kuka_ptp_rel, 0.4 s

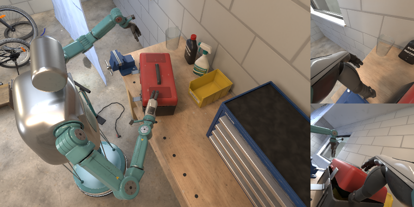R joints 38 52 -55 116 -40 -3 110, 486 -71 1055, 40 72 -57, 53 32 78, 85, tips 15 -4 124, 21 96 125, 4 96 126. L joints 60 44 -21 82 42 -94 81, 610 412 1105, 29 -48 -82, -48 -82 31, 84, tips 15 3 124, 21 -96 125, 4 -96 125. Torso joints 357. Camera 215 -677 2027, 24 49 -84, 90 -43 0

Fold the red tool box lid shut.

R: PTP_REL {A1 -3.25, A2 3.79, A3 3.93, A4 1.83, A5 0.94, A6 2.23, A7 0.54}
R: GRIP(81.4)
L: GRIP(83.5)
